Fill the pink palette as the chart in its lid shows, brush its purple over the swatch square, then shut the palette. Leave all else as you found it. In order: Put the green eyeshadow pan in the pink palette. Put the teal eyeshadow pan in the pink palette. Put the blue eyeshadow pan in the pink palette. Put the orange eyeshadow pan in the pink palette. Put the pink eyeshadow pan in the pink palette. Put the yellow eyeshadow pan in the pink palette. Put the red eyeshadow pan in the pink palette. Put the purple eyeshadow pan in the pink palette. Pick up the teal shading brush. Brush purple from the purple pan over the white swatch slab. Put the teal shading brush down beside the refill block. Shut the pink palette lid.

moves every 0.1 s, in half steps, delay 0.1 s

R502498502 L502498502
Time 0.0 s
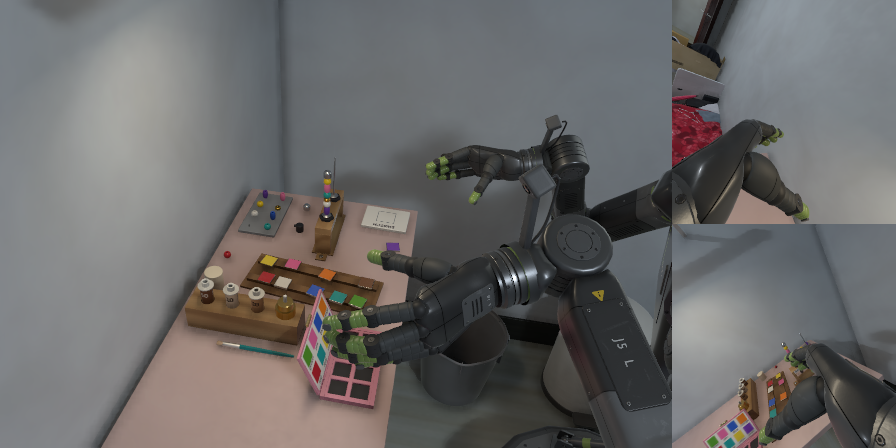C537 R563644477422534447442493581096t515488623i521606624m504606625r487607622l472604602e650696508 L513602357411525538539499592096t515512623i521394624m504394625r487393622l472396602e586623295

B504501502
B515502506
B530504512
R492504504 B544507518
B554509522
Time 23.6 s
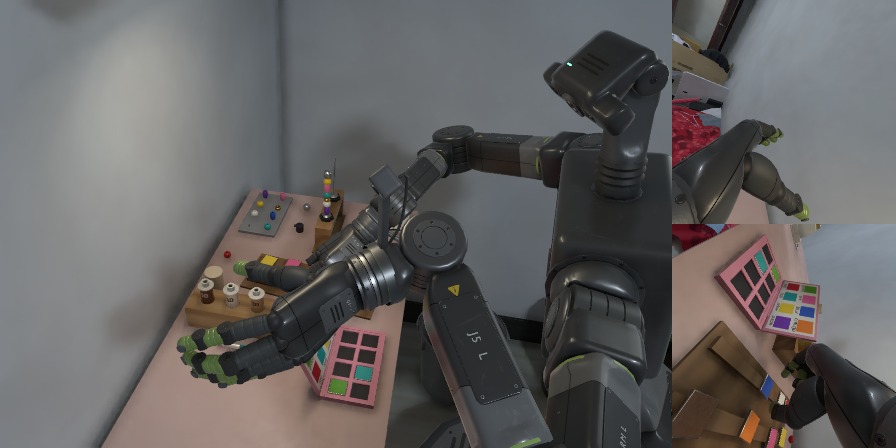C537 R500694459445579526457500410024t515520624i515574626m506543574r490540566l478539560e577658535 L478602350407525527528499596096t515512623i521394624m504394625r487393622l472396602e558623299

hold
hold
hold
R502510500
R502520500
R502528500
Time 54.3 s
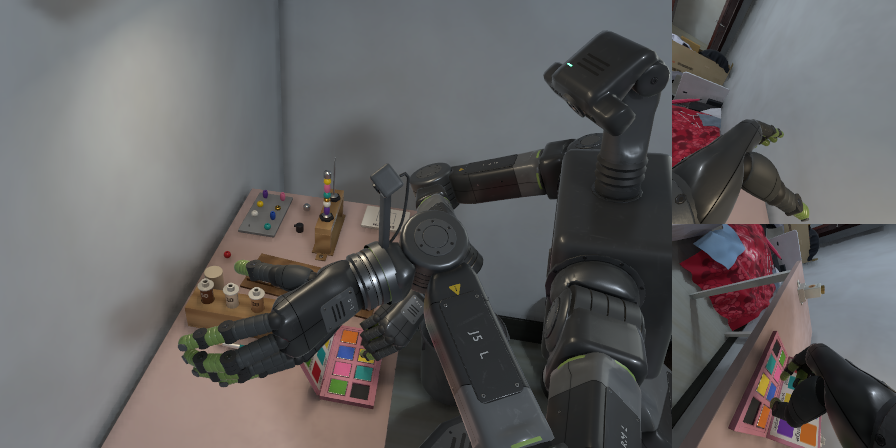C537 R524693419439576522467500406014t516526623i516567624m507544572r490540564l479539558e563669509 L478602351407525527528499596096t515512623i521394624m504394625r487393622l472396602e558623299

R458398536m500500502r500500502l500500502
R433420556500502500500
R416446570
R407468579
R406480583500502500500
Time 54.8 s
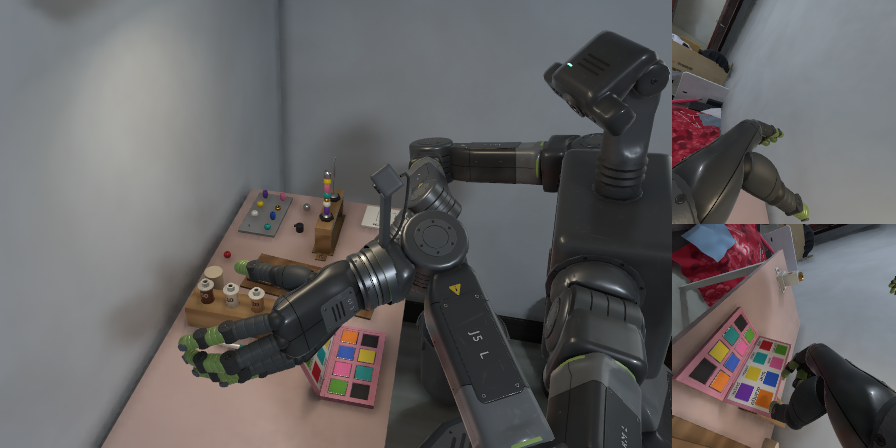C537 R511674430440576522466500406024t515520624i515574625m506543574r490540566l479539560e561655516 L478602351407525527528499596096t515512623i521394624m504394625r487393622l472396602e558623299

R408488585
R413496590
R417512592
R419528591
R422546585498502502500
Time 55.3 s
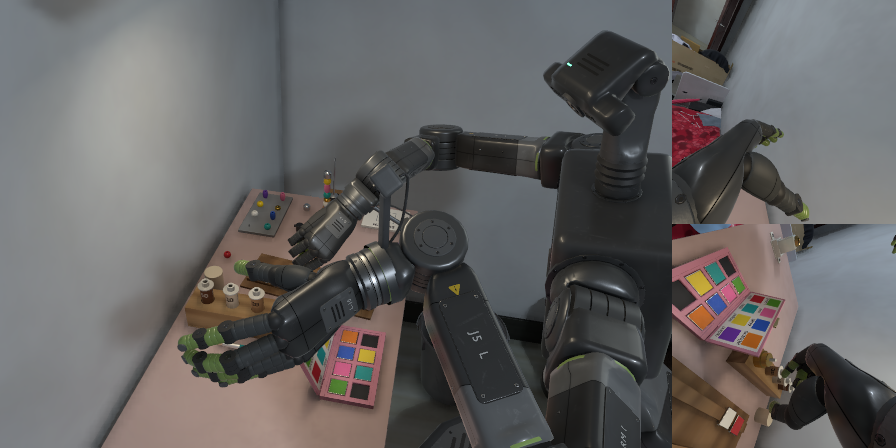C537 R490674451440577523465501406024t515520624i515574625m506543574r490540566l479539560e566652526 L478602351407525527528499596096t515512623i521394624m504394625r487393622l472396602e558623299

R423556579e514512512
R432568571500502500500
R447574557
R468572538
R485558518
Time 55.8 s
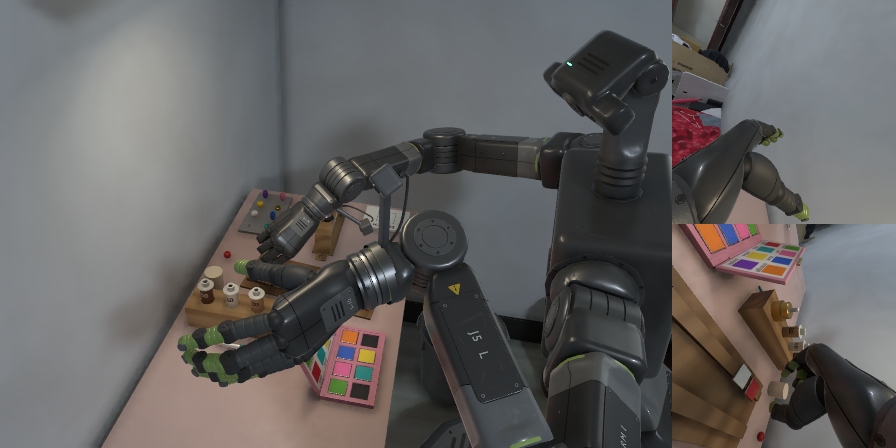C537 R474689467441577523464500407024t515520624i515574625m506543574r490540566l479539560e569655528 L478602351407525527528499596096t515512623i521394624m504394625r487393622l472396602e558623299

R497534506
hold
hold
hold
hold
R502508502
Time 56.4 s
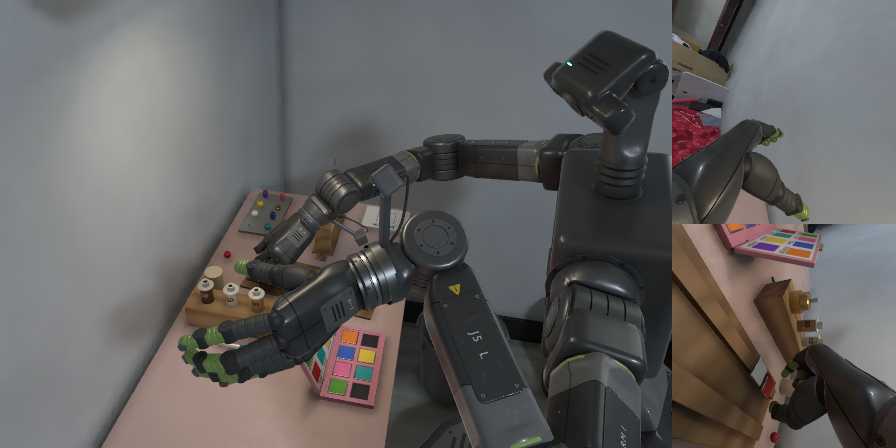C537 R473695469440577523464500407024t515520624i515574625m506543574r490540566l479539560e570659528 L478602351407525527528499596096t515512623i521394624m504394625r487393622l472396602e558623299

R502520502
R502528500
R502526500
R502516500500498502500
hold
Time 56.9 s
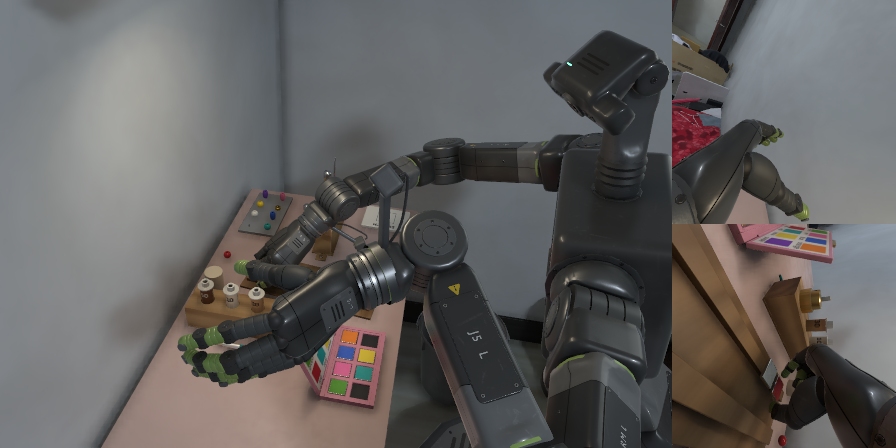C537 R473700469440577523464500407024t515520624i515574625m506543574r490540566l479539560e571661527 L478602351407525527528499596096t515512623i521394624m504394625r487393622l472396602e558623299

hold
Rt500502500i500498500
Rt500508500i500492500
Rt500502500i500497500
Rt500505499i500496499m500500499r500500499l500500499
Rt500500501i500499500m500500501r499500500l500499500
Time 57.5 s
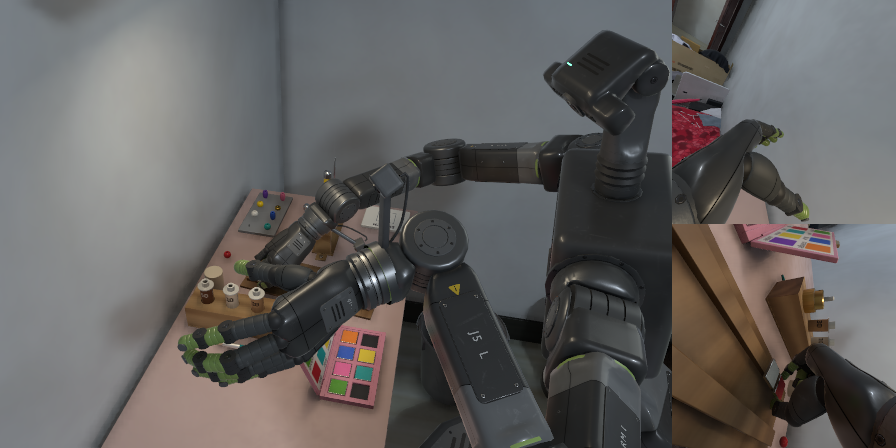C537 R473701469439576522465500406017t515525624i515569625m506543574r490540566l479539560e571662527 L478602351407525527528499596096t515512623i521394624m504394625r487393622l472396602e558623299

Rt500503500i500497500l500499500
Rt500499500i500501500m500500501
Rt500504499i500496499m500500498r500501499l500501499
Rt501508498i501492498m500500497r500500497l501500497
Rt501511498i501489498m500500497l501501497
R504494501m500500497r500500497
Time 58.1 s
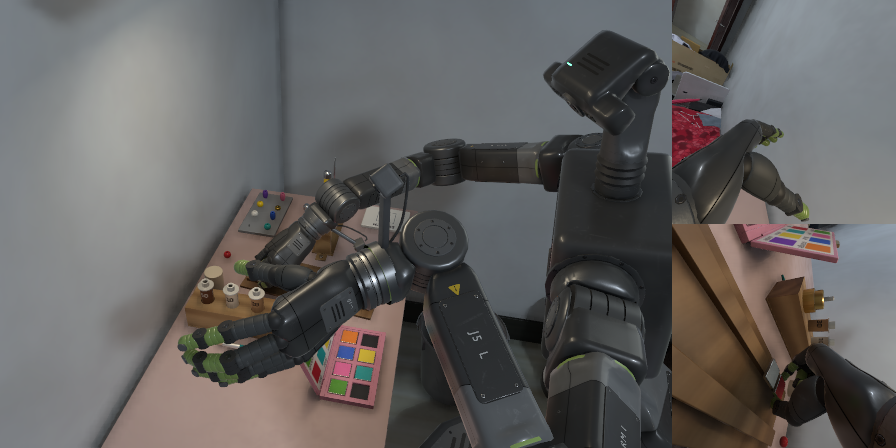C537 R473701469439576522465500406015t515526624i515567625m507544573r490540565l479539558e571662527 L478602351407525527528499596096t515512623i521394624m504394625r487393622l472396602e558623299

R516482498m500500497r500500497l501501497
R533468493t501510498m500500497
R567462484m500500497r500500497l500500498
R595464476500498500500m500500497r500501497l500500498
R614470469500496500500
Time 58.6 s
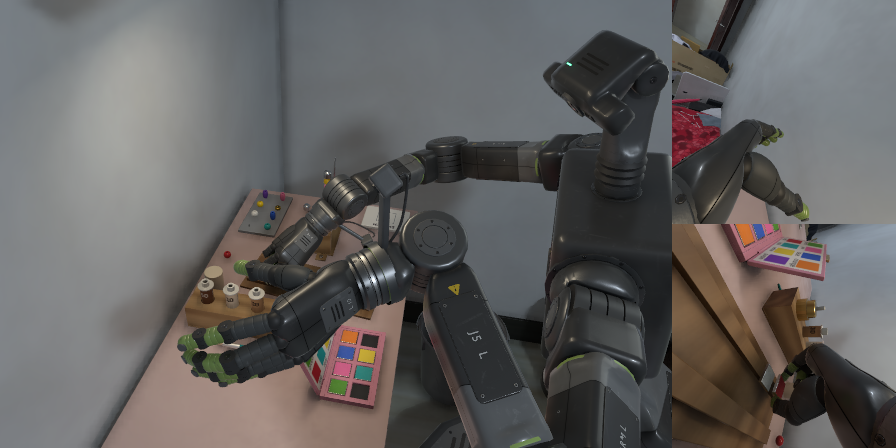C537 R481696466439576522465500406014t515527624i515567625m507544568r490540560l479540554e575662532 L478602351407525527528499596096t515512623i521394624m504394625r487393622l472396602e558623299

R619474464500494500500m500500497r500501498l500501498
R618482453500492498500
R614488443500492498500e513512506
R604494427500492498500t500510498m500501498r500501499l500501499
R592498413500492500500
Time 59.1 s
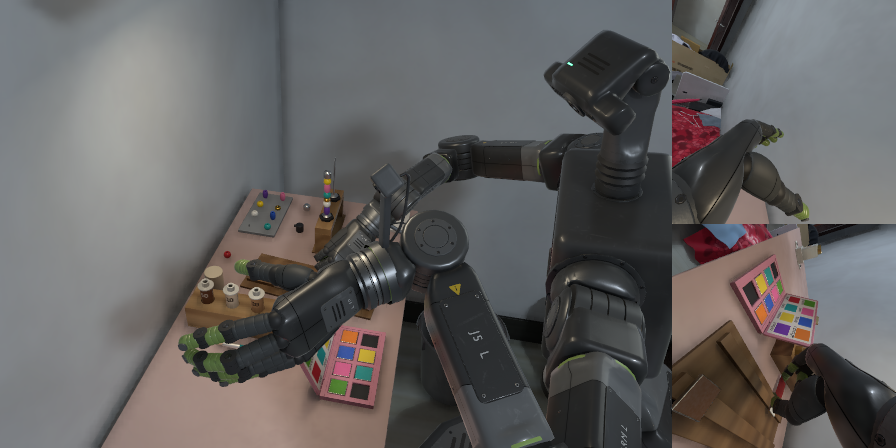C537 R505691457438576519470500405014t515527624i515567625m507544564r490541557l478541552e581664536 L478602351407525527528499596096t515512623i521394624m504394625r487393622l472396602e558623299

R572502398500492500500
R554504387500492500500r500501499
R532506382500492498500
R519506377500492498500
R511506374500494500500
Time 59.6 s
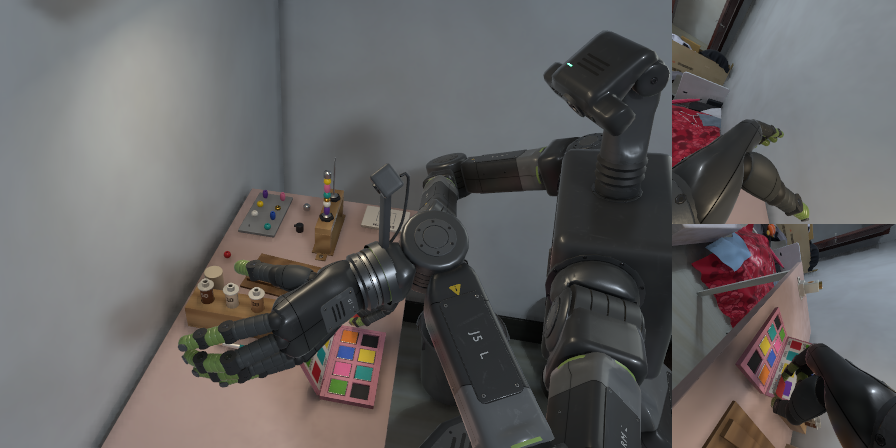C537 R520692433437576516476500403014t515527624i515567625m507545563r490542556l478542551e573671523 L478602350407525527527499596096t515512623i521394624m504394625r487393622l472396602e558623299

R507508376500494502500
R506514384498494502500
R506520398e469496412
R505526430498496500500e474482445
R503526464e484484475
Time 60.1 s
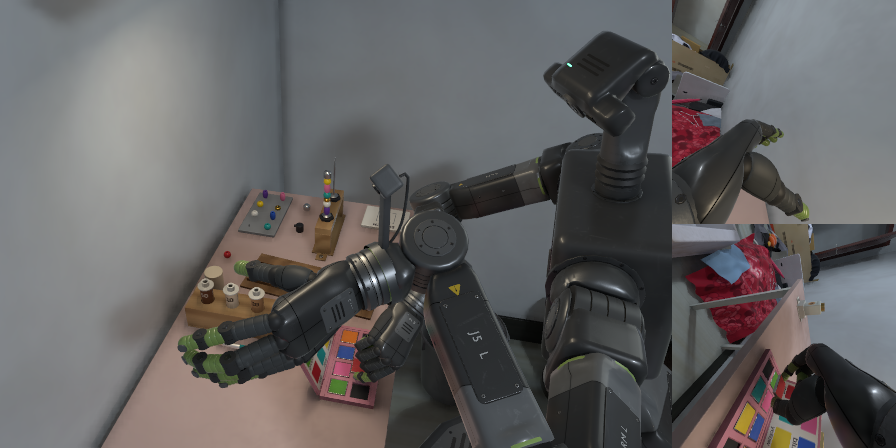C537 R521696403437577513480500402014t515527624i515567625m507545563r490542556l478542551e561673496 L478602350407525527527499596096t515512623i521394624m504394625r487393622l472396602e558623299

hold
R502506500
hold
hold
hold
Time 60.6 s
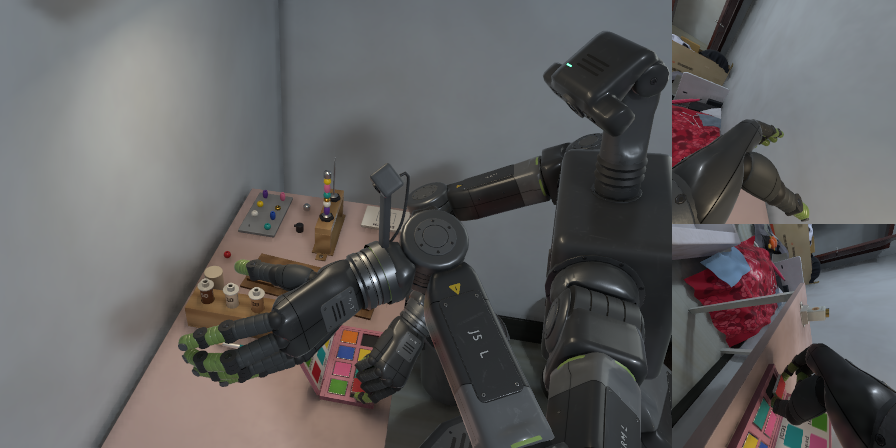C537 R521699400437577512481500402014t515527624i515567625m507545563r490542556l478542551e561673495 L478602351407525527528499596096t515512623i521394624m504394625r487393622l472396602e558623299

R502502502500502500500
R502504502t501507498i501492498
R502504502t500502500i500497500
Rt500499500i500501500
Rt500499500i500502500
Rt500499500i500502500
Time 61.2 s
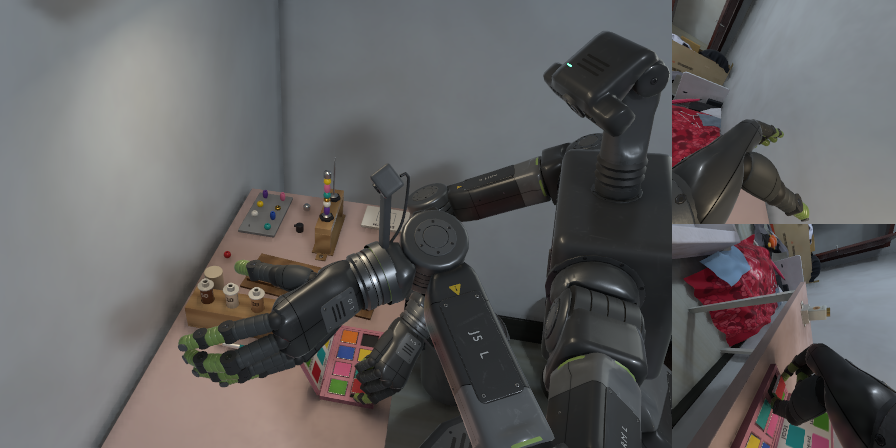C537 R521700400437577512480500402016t514525624i515567625m507545563r490542556l478542551e561674495 L478602351407525527528499596096t515512623i521394624m504394625r487393622l472396602e558623299

Rt500498500i500503500
Rt500495500i500505500m500500502r500499501l500499501
Ri500506500m500499506r500497503l500500503
Ri500506500r500498506l500499503
Ri500502500m500500506l501497504
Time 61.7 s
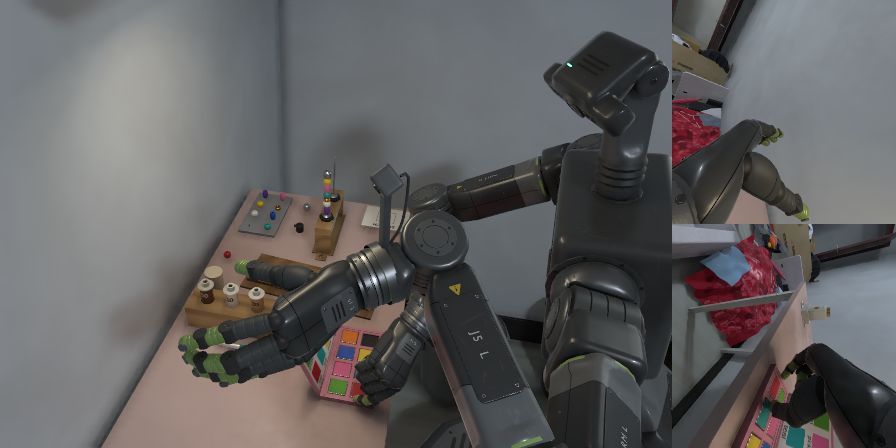C537 R521700400437577512480500402023t514521624i515573625m507544565r490541557l478541552e561674495 L478602351407525527528499596096t515512623i521394624m504394625r487393622l472396602e558623299

Ri500499500m499500506l501498505
Rt501500500r500500502l500500503
Rr500500502l500501503
Rm500500501r500500502l500500502
Rr500500502
